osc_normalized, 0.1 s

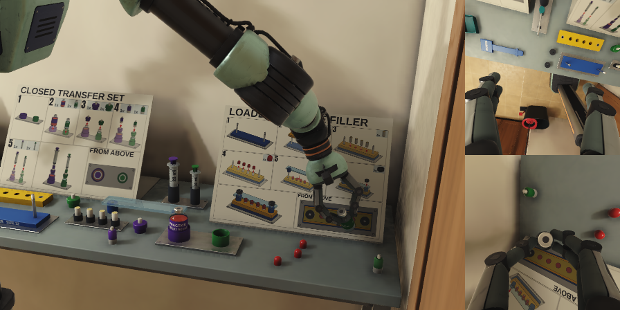R 322 -672 92, -6 -43 -90, -4 90 -43, 21, tips 0 -17 145, 12 20 146, -12 21 147. L 411 361 316, 0 0 -100, 0 -100 0, 126, tips 0 75 145, 12 -74 147, -12 -74 147. Base. Camera -756 -490 604, 94 6 -34, 7 -100 2

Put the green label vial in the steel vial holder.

[0.017, 0.026, 0.015, 0.010, -0.113, -0.172, 0.91, 0.000, 0.000, 0.000, 0.000, 0.000, 0.000, 0.000, 0.000, 0.000, 0.000, 0.000, 0.000, 0.000, 0.000, 0.000, -1.00, 0.000, 0.000, 0.000, 0.000, 0.000, 0.000, 0.000, 0.000, 0.000, 0.000, 0.000, 0.000]
